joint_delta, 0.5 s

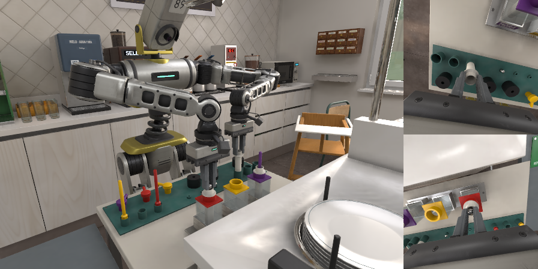R joints 94 23 -107 83 -84 75 -123, 494 -92 949, 0 0 -100, 2 -100 0, 13. L joints 78 56 -95 130 75 -83 76, 320 189 923, 0 0 -100, 2 -100 0, 25. Torso joints 458. Base. Camera 977 -457 1279, -78 56 -30, 59 81 -2

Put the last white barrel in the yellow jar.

R501501500501500500501516 L535503533515555464503496 B500500500
